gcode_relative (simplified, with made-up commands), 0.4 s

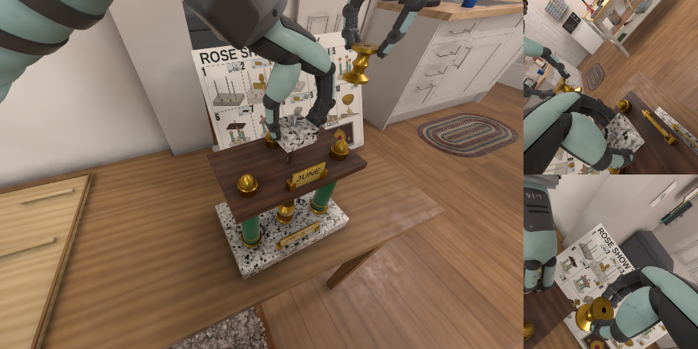R 597 -134 310, 2 2 -100, 80 60 3, 28, tips 13 19 104, 20 59 105, 5 59 106. L 522 -42 240, 1 1 -100, -45 89 0, 39, tips 14 -13 104, 20 -65 106, 5 -64 105. Base. Head 0 21. Camera 316 -1 374, 68 0 -73, 0 -100 0

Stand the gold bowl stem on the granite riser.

T1 G91 G1 X0.0 Y0.0 Z0.0 A0.0 B0.0 C0.0 S12.7
T2 G91 G1 X0.4 Y0.5 Z-41.9 A-0.3 B0.5 C-0.4 S24.2
T2 M100 (thumb) -1.6 0.1 0.1
